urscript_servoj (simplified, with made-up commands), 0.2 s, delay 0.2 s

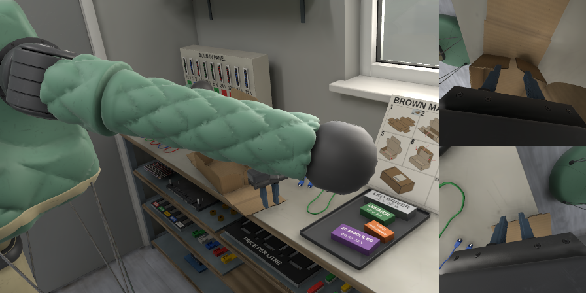R joints 64 58 -96 119 -118 73 -7, 588 -266 33, 2 -1 -100, -96 29 -2, 25. L joints 40 38 -54 108 58 -96 132, 688 145 82, -2 -10 -99, 97 -22 1, 49. Torso joints 779. Base. Camera -111 -1029 699, 53 75 -41, 77 -62 -13
right: servoj([1.1119, 1.0110, -1.6669, 2.0756, -2.0607, 1.2735, -0.1188])
right: rq_move(196)
left: servoj([0.6927, 0.6594, -0.9366, 1.8869, 1.0107, -1.6808, 2.3006])
left: rq_move(142)
set_torso([0.779])
set_base([0.000, 0.000, 0.0000])

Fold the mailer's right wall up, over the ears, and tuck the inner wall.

right: servoj([1.1058, 1.0072, -1.6669, 2.0752, -2.0663, 1.2724, -0.1055])
left: servoj([0.6856, 0.6525, -0.9456, 1.8692, 1.0084, -1.6729, 2.2920])
left: rq_move(133)
set_torso([0.778])
set_base([0.000, 0.000, 0.0005])
